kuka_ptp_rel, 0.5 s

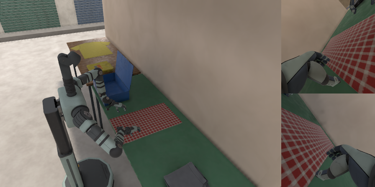R joints 43 52 89 113 -19 48 -113, 484 -148 75, 31 7 -95, 92 21 32, 58, tips 13 5 105, 18 76 106, 3 76 105, -10 75 102. L joints 96 30 10 109 -43 40 -78, 484 170 75, 29 -13 -95, -86 40 -32, 57, tips 13 -6 105, 17 -75 106, 3 -77 105, -10 -75 102. Torso joints 837. Base. Camera 17 -1151 1330, 37 72 -59, 90 -45 2

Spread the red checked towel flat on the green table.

R: PTP_REL {A1 -16.10, A2 -3.52, A3 -10.36, A4 3.29, A5 -42.80, A6 -13.09, A7 -30.86}
R: GRIP(46.5)
R: SET_thumb({thumb_x 0.0, thumb_y 5.9, thumb_z -0.4})
R: SET_index({index_x 0.0, index_y -5.2, index_z 0.1})
R: SET_middle({middle_x 0.1, middle_y -4.7, middle_z 0.0})
R: SET_ring({ring_x 0.0, ring_y -1.9, ring_z 0.0})
L: PTP_REL {A1 -31.46, A2 7.49, A3 14.85, A4 4.42, A5 -38.08, A6 0.09, A7 -47.39}
L: GRIP(51.8)
L: SET_thumb({thumb_x -0.2, thumb_y -1.4, thumb_z -0.5})
L: SET_index({index_x 0.0, index_y 3.4, index_z -0.2})
L: SET_middle({middle_x 0.0, middle_y 3.1, middle_z -0.3})
L: SET_ring({ring_x 0.0, ring_y 3.3, ring_z 0.0})
